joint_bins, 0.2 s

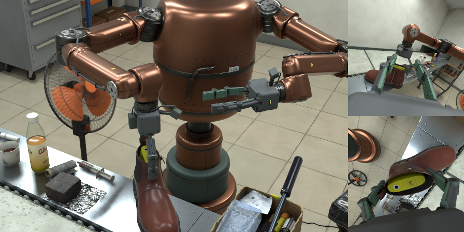R joints 77 71 -66 78 -86 90 -64, 614 -357 1081, 4 0 -100, 100 -4 4, 128. L joints 71 43 -54 101 138 -23 128, 594 -160 1249, 5 -100 0, -100 -5 3, 60. Torso joints 454. Camera 1707 -574 1906, -83 22 -51, 25 97 1

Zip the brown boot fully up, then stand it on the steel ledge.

128 126 127 124 129 130 127 255 128 128 128 128 128 128 128 111 128
